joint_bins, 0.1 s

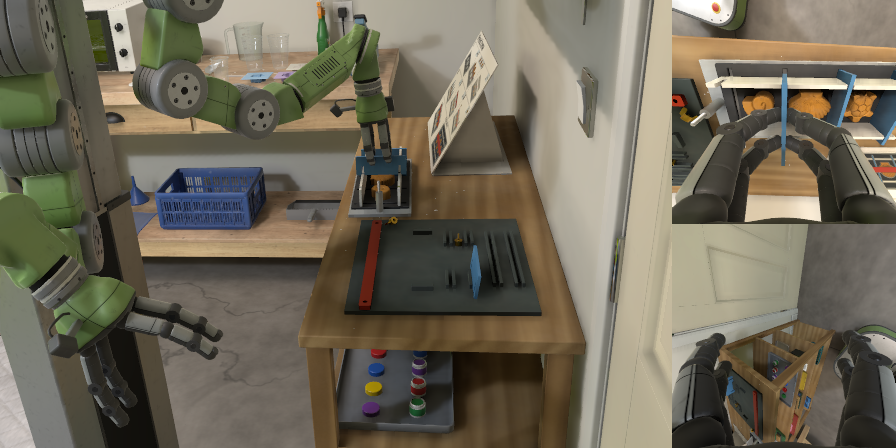R joints 56 -20 5 140 162 145 -118, 334 -312 129, 56 22 -80, -73 -32 -60, 126, tips 18 -74 147, 18 74 147, -18 74 147, -18 -74 147. L joints 63 -18 68 60 136 134 -4, 290 564 92, 12 3 -99, -29 96 0, 0, tips 18 7 146, 18 -8 146, -18 -8 146, -18 7 146. Torso joints 784. Base. Camera 827 -863 640, -38 82 -42, 92 39 -6

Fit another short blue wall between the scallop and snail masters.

128 128 128 128 128 128 128 255 128 128 128 128 128 128 128 128 128 128 128 128 128 129 124 129 131 123 131 0 128 128 128 128 128 128 128 128 128 128 128 128 128 128 128 128
